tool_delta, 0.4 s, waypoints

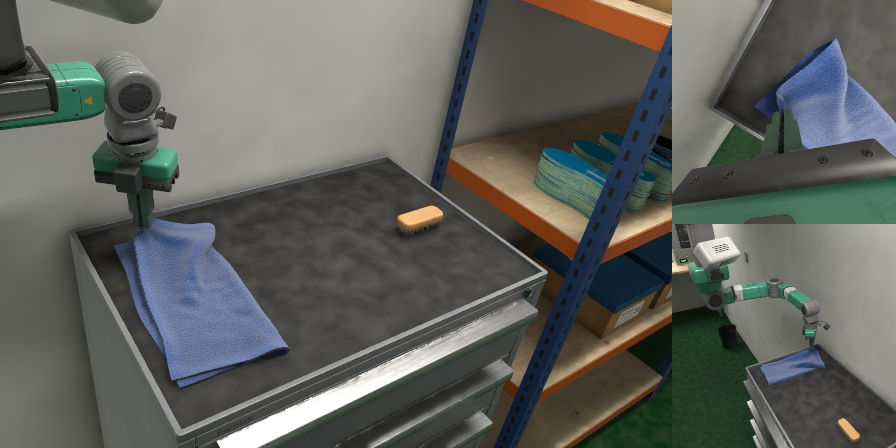R -239 565 792, 2 100 6, 100 -1 -9, 4. Base. Camera 640, 6 56 82, 99 -11 0

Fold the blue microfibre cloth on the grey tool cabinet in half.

R495476544501501513496 B500500500
